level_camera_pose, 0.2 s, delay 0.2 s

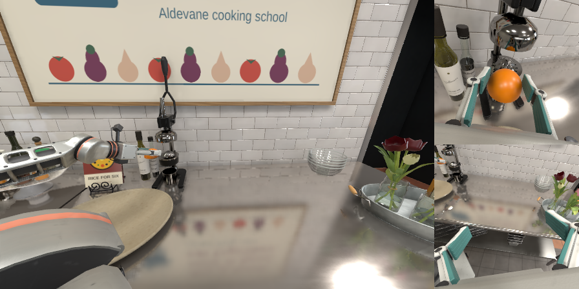R 404 65 -54, -12 44 89, 92 -28 26, 144. L -318 255 655, 37 37 85, 92 0 -39, 67. Camera 482, 0 32 95, 100 0 0
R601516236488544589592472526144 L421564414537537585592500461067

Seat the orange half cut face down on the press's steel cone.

L423564421537537585592500461066
